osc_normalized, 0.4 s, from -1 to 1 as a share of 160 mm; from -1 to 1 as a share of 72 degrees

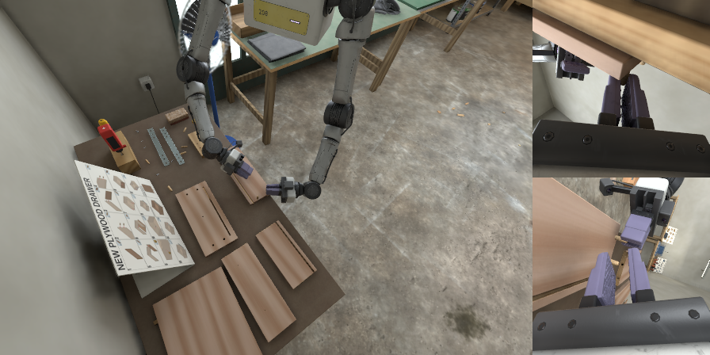R 478 71 851, -3 90 -42, -28 40 87, 19. L 497 179 826, 46 -89 2, 89 46 0, 6. Base. Camera 962 341 1700, -50 -19 -85, -43 90 5

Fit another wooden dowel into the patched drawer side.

[0.000, 0.000, 0.000, 0.000, 0.000, 0.000, 0.60, 0.001, -0.001, -0.002, 0.000, 0.000, 0.000, 0.54, 0.000, 0.000, 0.000]
